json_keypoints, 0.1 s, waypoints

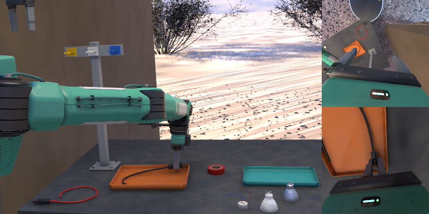R 762 -47 34, -7 9 -99, 72 69 1, 15. L 361 224 561, 0 0 -100, 0 100 0, 110. Camera -316 -1181 574, 65 73 -20, 73 -68 -6
{"right": {"points": [770.8, -57.6, 153.6, 749.3, -59.3, 34.3, 774.4, -35.4, 34.5]}, "left": {"points": [361.4, 223.9, 680.6, 361.3, 288.8, 560.5, 361.3, 158.8, 560.6]}}

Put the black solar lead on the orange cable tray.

{"right": {"points": [770.9, -60.6, 139.5, 751.3, -53.1, 21.0, 766.1, -39.7, 21.1]}, "left": {"points": [361.4, 223.4, 680.2, 361.4, 288.4, 560.2, 361.3, 158.4, 560.1]}}
